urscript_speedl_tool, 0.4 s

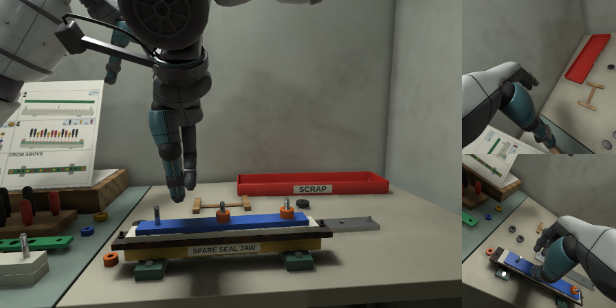R -81 112 400, 1 100 0, -5 0 100, 33, tips 22 32 153, 33 85 155, 9 85 154. L -216 -70 660, 0 100 0, -53 0 -85, 119, tips 21 13 152, 30 -130 154, 6 -130 154. Base. Camera 242, -1 17 98, 100 3 0

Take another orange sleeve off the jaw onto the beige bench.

speedl(in_tool([-0.135, -0.006, 0.025, 0.00, 0.00, 0.00]), a=5) # right
rq_move(185) # right
set_thumb([0.000, 0.000, 0.000]) # right
set_index([0.000, 0.000, 0.000]) # right
set_middle([0.000, 0.000, 0.000]) # right
speedl(in_tool([0.000, 0.000, 0.000, 0.00, 0.00, 0.00]), a=5) # left
rq_move(0) # left
set_thumb([0.000, 0.000, 0.000]) # left
set_index([0.000, 0.000, 0.000]) # left
set_middle([0.000, 0.000, 0.000]) # left
set_base([0.000, 0.000, 0.000])
